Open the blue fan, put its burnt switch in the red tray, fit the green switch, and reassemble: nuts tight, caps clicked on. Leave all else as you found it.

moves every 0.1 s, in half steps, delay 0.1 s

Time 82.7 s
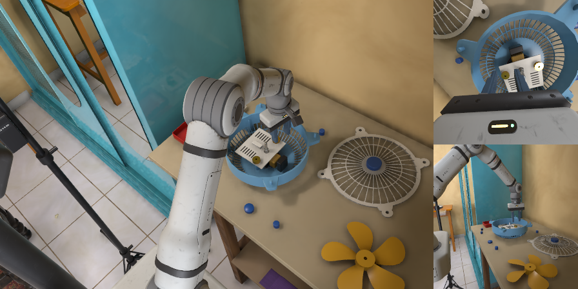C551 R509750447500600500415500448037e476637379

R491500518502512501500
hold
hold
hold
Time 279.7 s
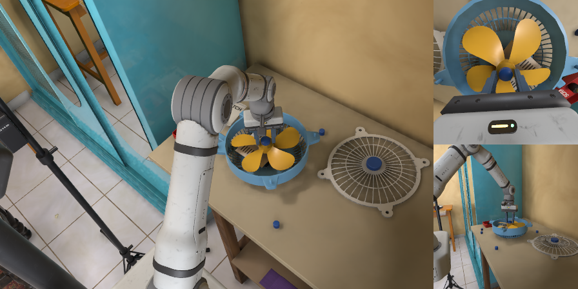C551 R498753445500600500400500499037e471635378

R500498500501436498500
R498498499500410500500
R498500499500396500500
R500500500500390500500
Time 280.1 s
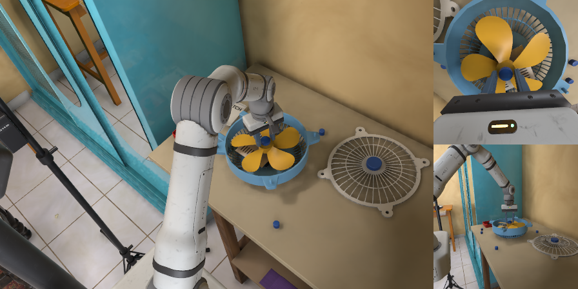C551 R498753445500600500413500451037e471634378

R500500500499388497500
R500500500499386497500
R500500500500386500500
R501498498500386500500
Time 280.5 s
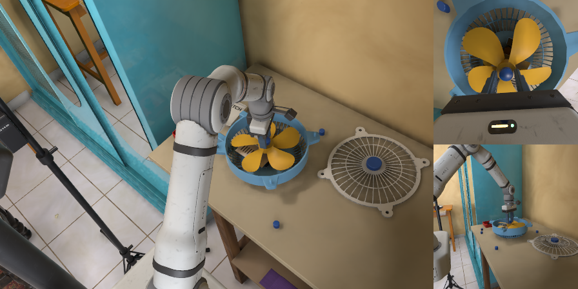C551 R498753445500600500477500403037e471634378

R501500498500388500500
R500500500498388499500
R500500500498388499500
R500500500501386498500
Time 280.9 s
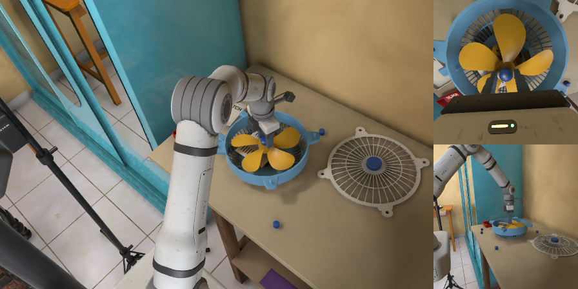C551 R498753445500600500555500416037e471634378

R498498499501386498500
R500498500500388500500
R500500500498388499500
R500500500500386500500
